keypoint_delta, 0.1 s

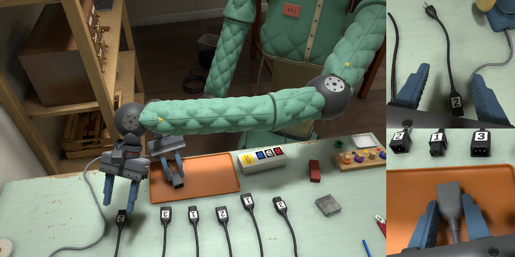R -101 773 576, 27 58 -76, -94 -1 -34, 30. L -222 654 407, -22 74 -63, -95 -1 33, 54. Camera 799, -4 70 71, 100 6 0

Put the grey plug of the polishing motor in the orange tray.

R500501500472500490529501510 L501499501
